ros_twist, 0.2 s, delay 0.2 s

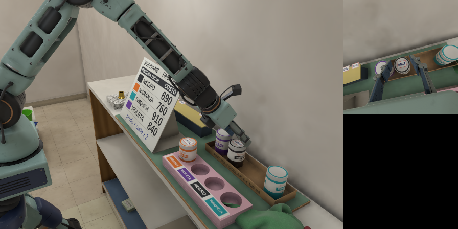R 651 -240 126, 66 -2 -75, -3 -100 0, 62. Base. Camera 69 -786 597, 46 76 -46, 86 -51 1

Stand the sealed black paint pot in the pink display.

twist: {linear: {x: 0.001, y: 0.001, z: -0.043}, angular: {x: 0.00, y: 0.00, z: 0.00}}
gripper: {position: 0.062}
cmd_vel: {linear: {x: 0.000, y: 0.000}, angular: {z: 0.00}}
